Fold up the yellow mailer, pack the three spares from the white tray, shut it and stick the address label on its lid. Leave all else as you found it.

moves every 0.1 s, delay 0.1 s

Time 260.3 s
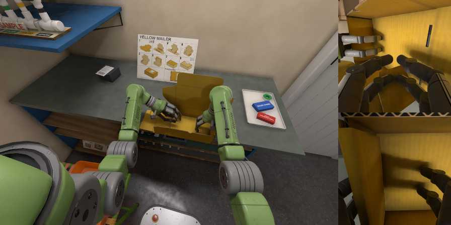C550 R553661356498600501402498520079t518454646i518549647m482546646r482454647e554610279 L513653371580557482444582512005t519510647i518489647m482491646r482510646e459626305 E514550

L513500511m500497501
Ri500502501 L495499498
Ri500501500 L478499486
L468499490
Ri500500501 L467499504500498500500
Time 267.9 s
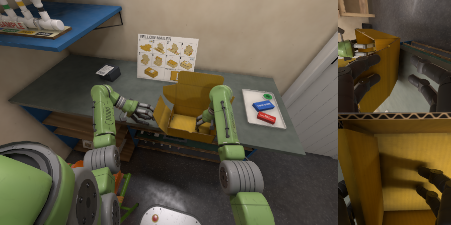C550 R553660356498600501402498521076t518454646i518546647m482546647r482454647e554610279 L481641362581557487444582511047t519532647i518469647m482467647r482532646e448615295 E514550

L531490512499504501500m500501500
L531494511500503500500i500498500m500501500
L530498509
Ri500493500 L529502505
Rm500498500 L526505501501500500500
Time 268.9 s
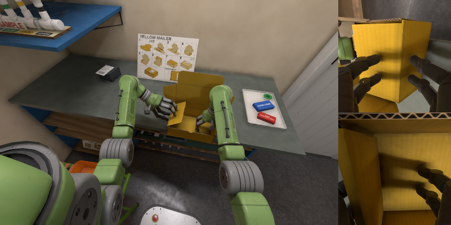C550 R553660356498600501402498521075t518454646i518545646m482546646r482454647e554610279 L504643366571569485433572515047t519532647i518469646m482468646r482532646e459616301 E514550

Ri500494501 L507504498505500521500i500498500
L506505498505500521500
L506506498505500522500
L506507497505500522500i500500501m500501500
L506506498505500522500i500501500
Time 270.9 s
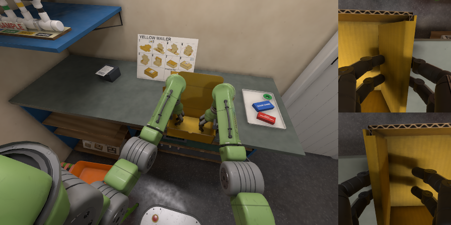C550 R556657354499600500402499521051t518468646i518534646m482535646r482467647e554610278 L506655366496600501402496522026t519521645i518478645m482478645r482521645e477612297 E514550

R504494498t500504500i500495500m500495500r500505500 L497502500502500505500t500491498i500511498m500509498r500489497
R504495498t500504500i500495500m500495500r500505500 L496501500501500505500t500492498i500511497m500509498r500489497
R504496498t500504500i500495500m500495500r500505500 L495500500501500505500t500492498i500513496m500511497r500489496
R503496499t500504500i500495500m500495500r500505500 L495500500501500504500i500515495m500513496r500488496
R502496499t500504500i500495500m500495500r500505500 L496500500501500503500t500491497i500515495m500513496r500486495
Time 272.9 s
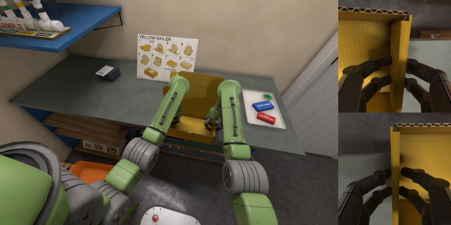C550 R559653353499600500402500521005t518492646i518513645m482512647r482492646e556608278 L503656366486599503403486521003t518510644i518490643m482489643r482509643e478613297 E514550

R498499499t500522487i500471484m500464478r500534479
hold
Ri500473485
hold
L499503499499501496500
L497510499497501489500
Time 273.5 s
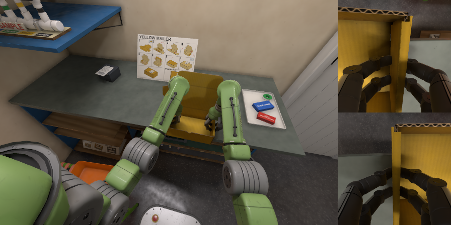C550 R559653353500600500402500521004t518493646i518512644m482511646r482492646e555608278 L503656366487599503403486522003t518510644i518490643m482490643r482509643e478613297 E514550

L496512499496501483500
L495512499495501482500
L495511500494501482500m500524487
L496510500494500482500
L496509499495500482500
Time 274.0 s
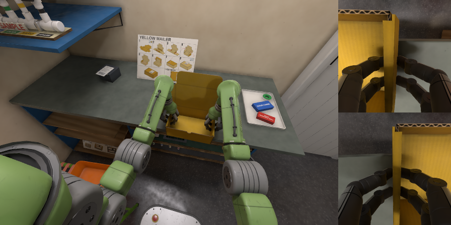C550 R559653354500600500402499522004t518493646i518512644m482511646r482492646e555609279 L502657368517598497404518523003t519507642i518488644m482488644r482507641e469614298 E514550

L496508499495500483500
L497508499496500487500t500488495i500527485m500526485r500479489
Li500528484m500528484
L500507498499500502500i500530483m500529483r500480490
L502507498501500511500
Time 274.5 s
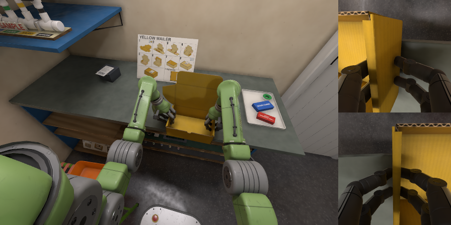C550 R559652354500600500402500522004t518493646i518512644m482511646r482492646e556608279 L501657367537592492410538522003t519505641i518486645m482486645r482506641e465615298 E514550

L503508498503500516500
L503508497504500518500
L503509497504500519500t500488494i500528485m500527485
L503510498504500519500
L503511498504499519500
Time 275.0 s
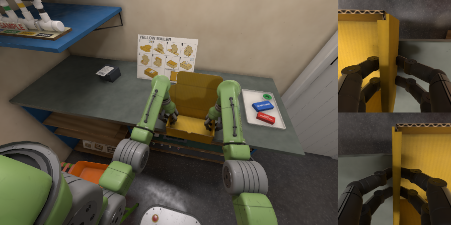C550 R559653354500600500402500522004t518493646i518512644m482511646r482492646e556608279 L502657367508600499403508524003t519507642i518488644m482488643r482507641e473614298 E514550

Re500494500 L502512497504499520500e519509499
L502512498503500517500e515509499
L500512498i500524488m500524488r500477488e508507499
L498512498499500498500e496506498
L496511499496500487500e486506499
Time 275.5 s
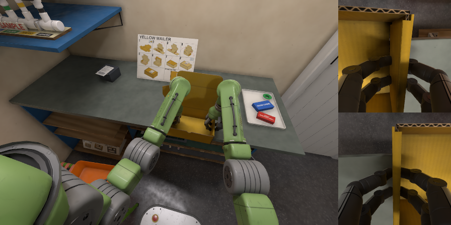C550 R559652354499600500402499522004t518493646i518512644m482511646r482492646e555607279 L502656368484599505404484523003t519509643i518490642m482490642r482509643e478614298 E514550

Re500500500 L495510499494500481500e481505499
L495510499494500480500
L495509499494500481500
L496509499494500482500
Rt500520488m500465478r500534478 L496508499495500482500i500526486
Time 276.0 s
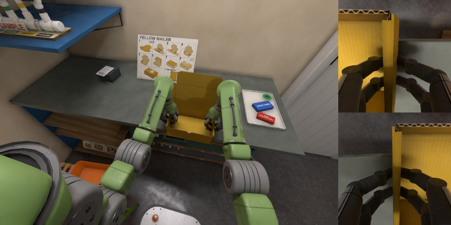C550 R559653354500600500402500522004t518493646i518512644m482511646r482492646e556607279 L502657367521598496405521523003t519507642i518488644m482488644r482507641e469615298 E514550

L496508499495500483500
L497507499496500487500m500527485r500479489
Li500529483m500528483
L500507498500500502500
L502507498502500511500t500490495i500530482m500529483
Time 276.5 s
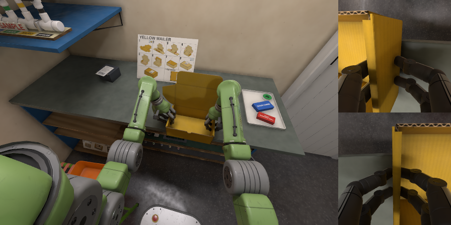C550 R559653354500600500402500522004t519493645i518512644m482511646r482492646e556607279 L501657367536593493410537522003t519505641i518486645m482486645r482506641e465616298 E514550

L503507497503500516500
L503508497503500518500
L503509497504500519500t500488495i500528484r500480490
L502510497504500519500t500487494i500526486m500526486r500479489
L502510497504500519500
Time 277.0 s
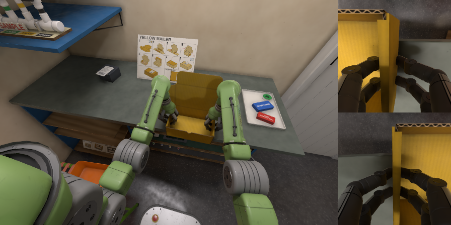C550 R559653354500600500402500522004t518493645i518512644m482511646r482492646e555607279 L502657367508600499403508523003t519507642i518488643m482488643r482507642e473614298 E514550

L502511497504500520500
L502512498503500517500
hold
L499511498500500503500
hold
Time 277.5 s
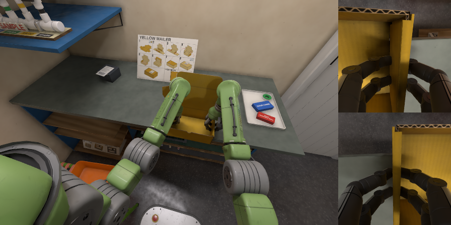C550 R559653354500600500402499522004t518493645i518512644m482511646r482492646e555607279 L502657368484599505404483523003t519509643i518490642m482490642r482509643e479614298 E514550

hold
L498509499t500492496i500512495m500512495r500487494
L498506499t499500500i500501500m500501500r500499500
L498504499t500501500i500499500m500499500r500501500
L498503499t500501500i500499500m500499500
L499501499500500499500t500501500i500498500m500498500r500501500
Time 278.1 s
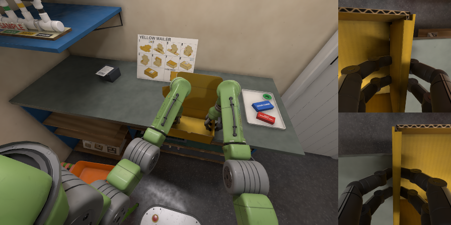C550 R559653353499600500402499521004t518493645i518512644m482511646r482492646e555607278 L502658367483599504404483523007t519512644i518488642m482488642r482512644e479613297 E514550

L499499499500500498500t500501500
L499499498499500497500
L500499498499500496500
L501498499499500496500
L501497499499500496500
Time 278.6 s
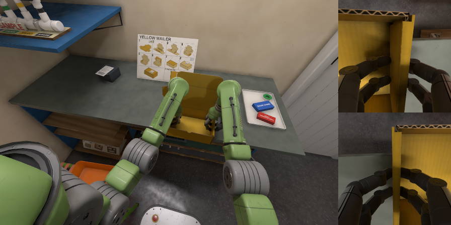C550 R559653353499600500402500521004t519493645i518512644m482511646r482492646e555607278 L502657366488599503404488523010t519513644i518487642m482487642r482513644e478613296 E514550

L501497499499500496500i500501500m500501500
L501498499499500497500r500499499
L500498499t500499499
Li500501500m500501500r500498499
hold
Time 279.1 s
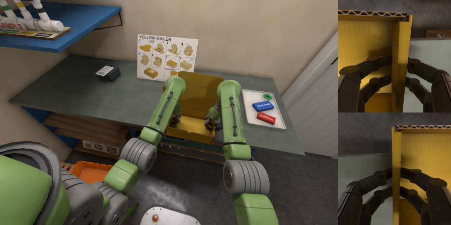C550 R559653353499600500402499522003t519493645i518512644m482511646r482492646e555607278 L503657366493600502403493524010t519514644i518488642m482488642r482514644e477613297 E514550

Lr500497499
Lt501500499i500498500m500498500r500499499
Rt500519489i500473486m500464477r500535477 L501499499500500499500t500509501i500491502m500491502r500508501
L501499499500500498500t500512502i500489503m500489503r500512502
L500497499499500496500t500511502i500490503m500490503r500512502
Rm500465478 L500496499499500496500t500505502i500493502m500493502r500507502
L500495498499500497500r500502501
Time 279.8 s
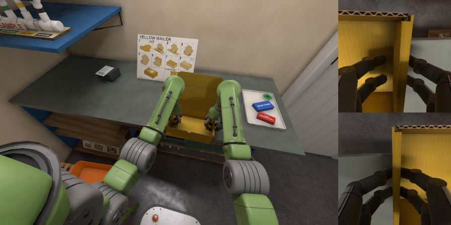C550 R559653353499600500402499522004t519493645i518512644m482511646r482492646e555607278 L503656366497600501403497524032t519526646i518477645m482477645r482525646e476612297 E514550

L500496498499500497500
L500497499m500499501
hold
L500499499
hold
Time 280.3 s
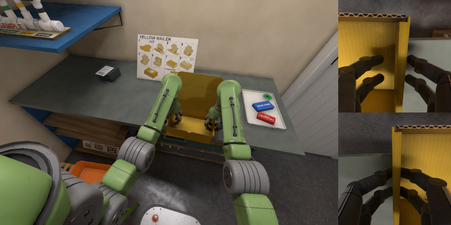C550 R559653353499600500402499522004t519493645i518512644m482511646r482492646e555607278 L504655366500600500403500524036t519526647i518475646m482474647r482526646e475612297 E514550

L500497499
L500485499
L500473498501500500500
L500467498502500499500
L502468497503499499500
L511479496
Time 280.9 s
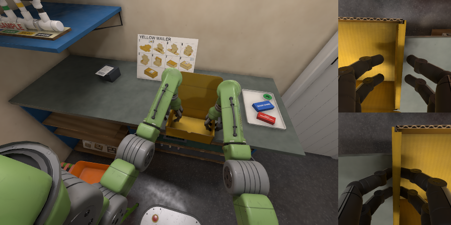C550 R559653353499600500402499522004t519493645i518512644m482511646r482492646e555607278 L504644366501600502403501524036t519526647i518475646m482474647r482526646e475605296 E514550

L519492494
L515498496
hold
hold
hold
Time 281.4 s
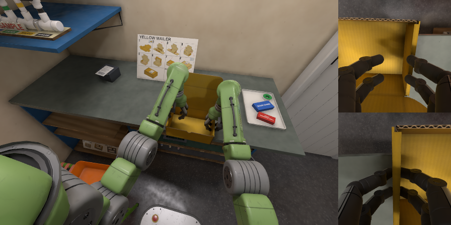C550 R559653353499600500402499522004t519493645i518512644m482511646r482492646e555607278 L510640365501600503403500523036t519526647i518475646m482474647r482526646e478603296 E514550

L499504499499501500500
L500508500497501501500
L501510500
L501511500
L500514499t499500501
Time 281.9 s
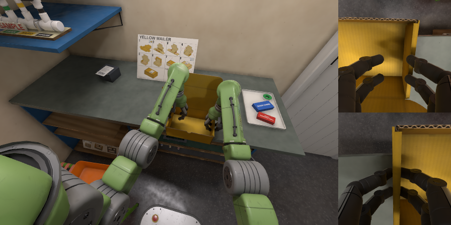C550 R559653354499600500402499522004t518493645i518512645m482511646r482492646e555607279 L510642365499600501403499524035t519526646i518475646m482474647r482526646e479602299 E514550

L500516499t499501501
hold
L501515499t498502503r500502501
Lt499503502m500501499r500500501
Lt499499501i500506499m500507498r500495499
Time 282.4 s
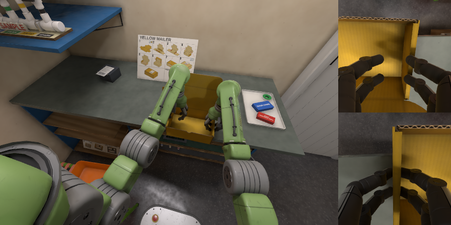C550 R559653354499600500402499522004t518493645i518512645m482511646r482492646e556608280 L510642366498600501403498523034t519524645i518475646m482474647r482524646e479603300 E514550

L501514499t500495500i500511498m500511497r500490498
Rt500518490i500473485r500535476 L501509499i500509498
L501502499t499503502i500494501m500494501r500506501
Rm500464477 L501497499501500496500t499504503i500491502m500491502
L500493499503500496500
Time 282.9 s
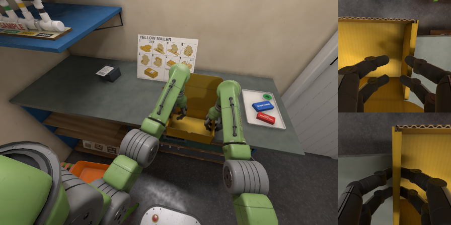C550 R559653354500600500402500522004t519493645i518512645m482511646r482492646e556607278 L510642365499600500403499524029t519524645i518479645m482480645r482520645e479602298 E514550

Rm500465478 L499493498t500503502m500496501r500504501
L499495497502500499500t500501501
L499498498t500499499
hold
hold
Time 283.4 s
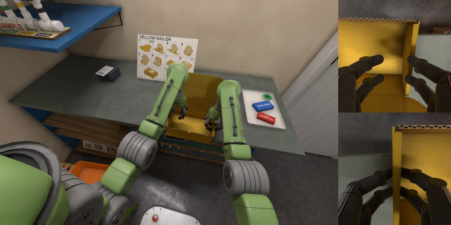C550 R559653353499600500402499522004t519493645i518512645m482511646r482492646e555607278 L510640365501600503403500523036t518527647i518474646m482474646r482526647e478603297 E514550

L500499499
R500500500500500499500 L500499499
hold
hold
hold
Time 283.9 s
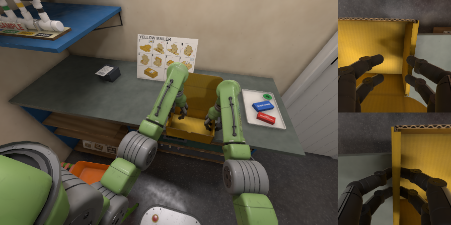C550 R559653353500600500402500522004t519493645i518512644m482511646r482492646e555607278 L510640365501600503403500523036t518526646i518474646m482474646r482526647e478603297 E514550

hold
hold
R501499499
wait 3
L490483499506499498500
L477470499511498497500
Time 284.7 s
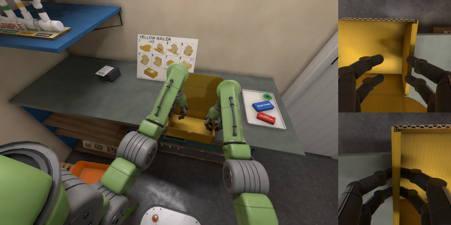C550 R559653353500600500402500522004t519493646i518512644m482511646r482492646e555607278 L508638365502600507403501523036t518526646i518474646m482474646r482526647e476603295 E514550

Re500501502 L462477495509494499500e480499480
R502499499 L450492492505490500500e478504481
R514499503 L445500492504489501500
R528500507 L444502492503489502500
R535499509500499500500e509497507 L445501492501488502500e482510488
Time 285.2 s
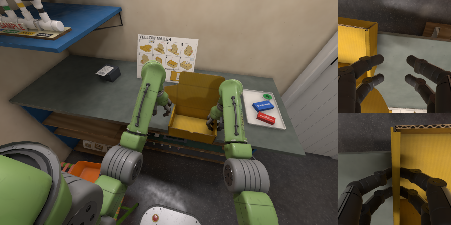C550 R566653355500600500402500521004t519493646i518512644m482511646r482492646e558607281 L483632362501598519400499507036t518526646i518474646m482474646r482526647e466606284 E514550

R536500508 L445502492499488502500
R536499508 L444502492500488502500
R535498508501499500500 L444501491502488502500
R534499507 L444501490503488502500
R535499507 L444501491503488501500
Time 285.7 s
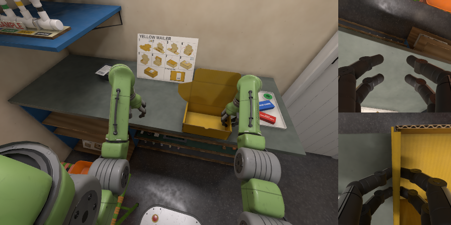C550 R584652360499600500402499519004t519493646i518512644m482511646r482492646e567604286 L454632358495598521401498485036t518526646i518474646m482474646r482526647e457609278 E514550

R535499508 L444502491503489501500
R535499509500499499500 L444502491503489502500
R535498508 L445501491503488502500
R532498507 L445501491504488502500
R520499504501500500500 L445501491504488502500
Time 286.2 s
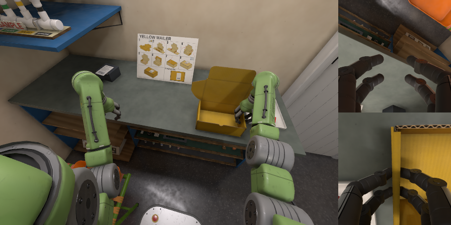C550 R603652365500600499402500518004t519493646i518512644m482511646r482492646e576598293 L423633354488596526406498465036t518526646i518474646m482474646r482526647e450613275 E514550

L445501491503488501500
R500499499 L445501491503488501500
L444501492504488502500
L445501492504489502500
L449501492503489502500
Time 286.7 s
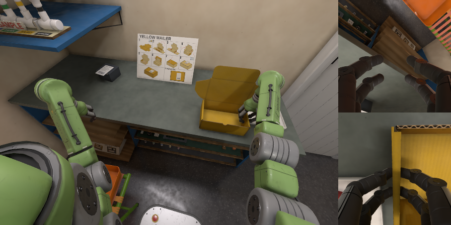C550 R605652366500600500402500518004t519493645i518512644m482511646r482492646e578598294 L394634349481594528416500446036t518526646i518474646m482474646r482526647e442615277 E514550

L468500495502493501500
L489499498
hold
hold
Rt500517491m500464477
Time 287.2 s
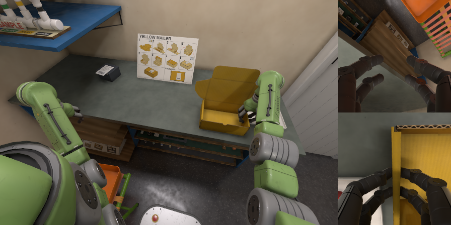C550 R605652366500600500402500518004t519493645i518512644m482511646r482492646e578598294 L386634348479594528420500441036t518526646i518474646m482474646r482526647e438615277 E514550

hold
L501499500
hold
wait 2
Rt500509496i500486494m500480491r500520490
R499499499500501500500t500501500i500499500m500499500r500501500 Le498509504
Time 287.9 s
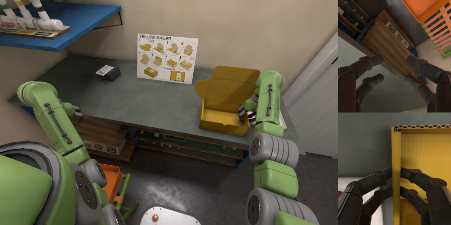C550 R605652366500600500402500518004t519492646i518512645m482511646r482492646e578598294 L386634348479594528420500441036t518526646i518474646m482474646r482526647e439615277 E514550

Rt500499500i500501500m500501500r500499500 Le498509504
Rt500499500i500501500m500501500r500499500
Rt500499499i500501499m500501499r500499499
R500499499t500498499i500502499m500502499r500498499
R499499499t500490499i500510500m500508499r500489499
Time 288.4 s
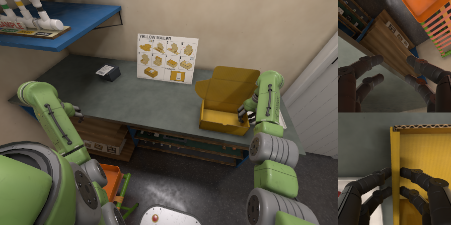C550 R604652366500600500402500519010t519489646i518515645m482514646r482489646e577598294 L386634348479594528420500441036t518526646i518474646m482474646r482526647e438616278 E514550

Rt500484500i500516502m500514500r500484500
R498498499t500481501i500520502m500517500r500481501
R498496500t500482501i500520501m500518500r500481501
R498494500t500483500i500520500m500517500r500482500
R499490499t500486500m500514500r500485500
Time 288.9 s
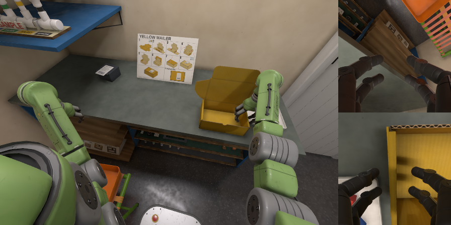C550 R603650366500600500402500519062t519463647i518541647m482537646r482464647e577597294 L386634348479594528420500441036t518526646i518474646m482474646r482526647e438616278 E514550

R498485498t500492500i500507500
R498478498501500500500i500501500m500504500
R499468498505500499500i500498500
R499463495508502498500
R492470485508510500500i500498500
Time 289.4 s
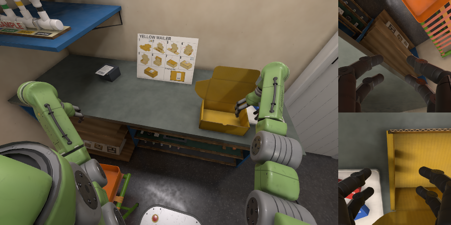C550 R602637366502600507402500520075t519455647i518546646m482545647r482455647e576594291 L386634348479594528420500441036t518526646i518474646m482474646r482526647e438616278 E514550

R482481476507518502500
R476492470505523503500
R474498468503525504500e483513467 Le500499501
R473501468503526505500
R473501468503526505500
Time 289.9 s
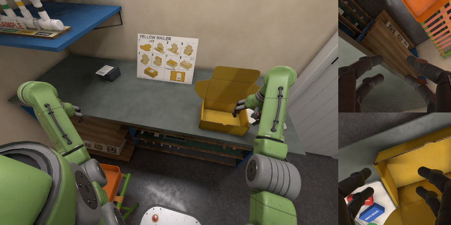C550 R591632351502599517418492557075t519455647i518545646m482545647r482455647e567600273 L386634348479594528420500441036t518526646i518474646m482474646r482526647e438616278 E514550

R473501468503526505500
R473501468502525504500 L501499499
R473501467502525504500
R473501467503526505500
R473501468503526505500
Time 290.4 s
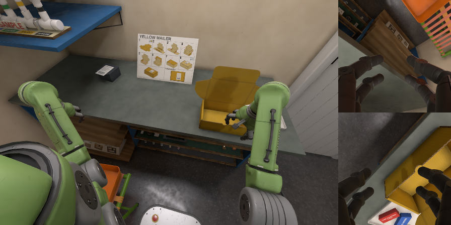C550 R576632335505597523454482587075t519455647i518545646m482545647r482455647e559607254 L386634349479594528420500441036t518526646i518474646m482474646r482526647e438616279 E514550

R475501470502524505500
R485501481501515503500
R495501492
hold
hold
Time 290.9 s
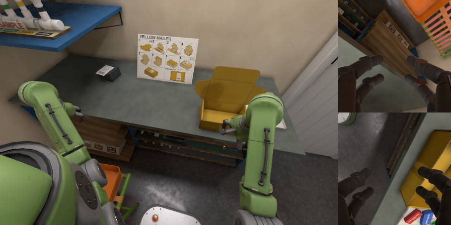C550 R570632327506597524475478594075t519455647i518545646m482545647r482455647e556611247 L386634349479594528420500441036t518526646i518474646m482474646r482526647e438616279 E514550

hold
hold
B501498500
B504492502
B509483505
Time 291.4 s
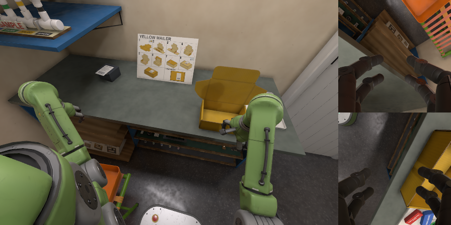C550 R570632327506597524475478594075t519455647i518545646m482545647r482455647e557611247 L387634349479594529420500441036t518526646i518474646m482474646r482526647e439616279 E514550

B513474507
B518466508
B522459510
B525453513
B527448514
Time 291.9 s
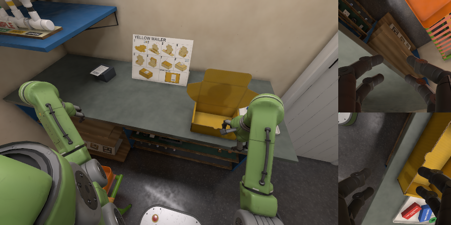C550 R570632327506597524475478594075t519455647i518545646m482545647r482455647e556611247 L387634349479594529419500441036t518526646i518474646m482474646r482526647e439616279 E514550

B529443515
B531440515
B532439516
B533439516
B532440516
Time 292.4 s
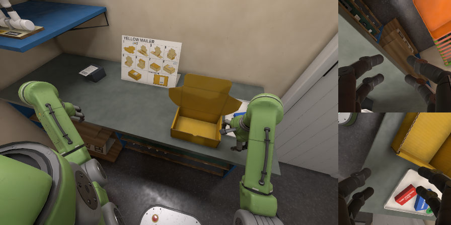C550 R570632327506597524475478594075t519455647i518545646m482545647r482455647e556611247 L386634349479593529420500441036t518526646i518474646m482474646r482526647e438616279 E514550

B530442515
B528446514
R499499498 B526451513
B523457511
B519463509
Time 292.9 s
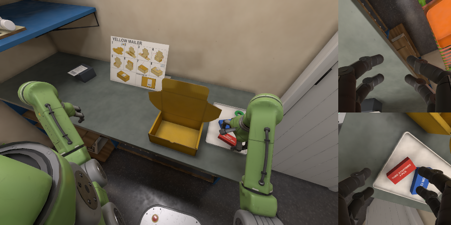C550 R569632327506597524475478594075t519455647i518545646m482545647r482455647e555611246 L386634349479593528420500441036t518526646i518474646m482474646r482526647e437616279 E514550

B514471507
B510480506
B506489503
hold
hold
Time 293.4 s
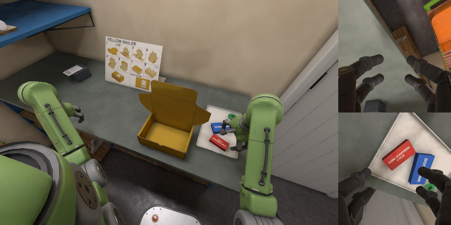C550 R569632327506597524475478594075t519455647i518545646m482545647r482455647e555611246 L386634348479593528420500441036t518526646i518474646m482474646r482526647e437616278 E514550

hold
hold
hold
hold
hold
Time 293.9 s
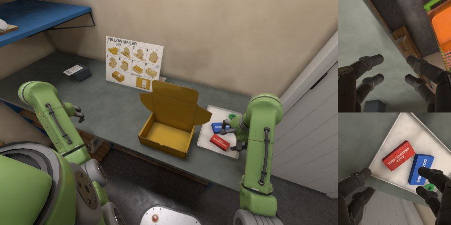C550 R570632327506597524475479595075t519455647i518545646m482545647r482455647e556611247 L386634349479594528420500441036t518526646i518474646m482474646r482526647e438616279 E514550

hold
hold
R504505517496503501500e504498524
R508511536492505503500e508494547
R509513546491506504500
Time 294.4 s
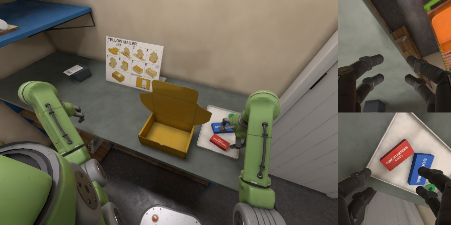C550 R571634335505598517479484597075t519455647i518545646m482545647r482455647e558609257 L386634349479593529420500441036t518526646i518474646m482474646r482526647e439616279 E514550

R509513546492507503500
R509513543492507503500
R508515539493506503500
R506521531495505502500
R504526521498503501500
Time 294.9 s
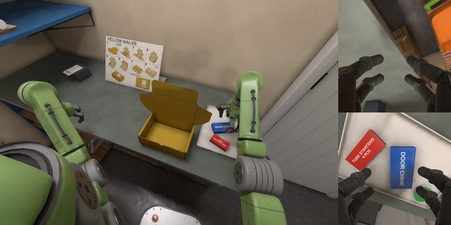C550 R575644355500600500491500600075t519455647i518545646m482545647r482455647e562601282 L386634348479594528420500441036t518526646i518474646m482474646r482526647e438616278 E514550

R502519510500502500500
hold
hold
hold
R501508498
